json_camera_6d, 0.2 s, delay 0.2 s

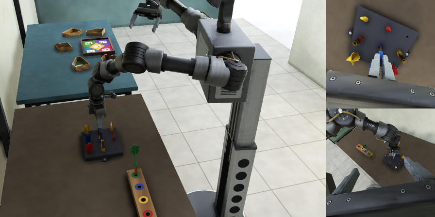R -97 -382 1598, -33 90 -29, -91 -23 34, 110. L -305 77 1631, -2 84 54, 41 50 -76, 7. Base. Camera 1077, 2 -84 -54
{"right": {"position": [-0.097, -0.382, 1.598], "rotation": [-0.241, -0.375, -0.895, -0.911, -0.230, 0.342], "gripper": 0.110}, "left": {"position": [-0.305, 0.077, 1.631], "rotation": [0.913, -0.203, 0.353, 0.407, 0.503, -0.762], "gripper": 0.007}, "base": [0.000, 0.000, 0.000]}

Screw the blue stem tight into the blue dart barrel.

{"right": {"position": [-0.100, -0.382, 1.598], "rotation": [-0.243, -0.375, -0.895, -0.911, -0.229, 0.343], "gripper": 0.110}, "left": {"position": [-0.306, 0.077, 1.631], "rotation": [0.555, -0.441, 0.705, 0.832, 0.315, -0.457], "gripper": 0.019}, "base": [0.000, 0.000, 0.000]}
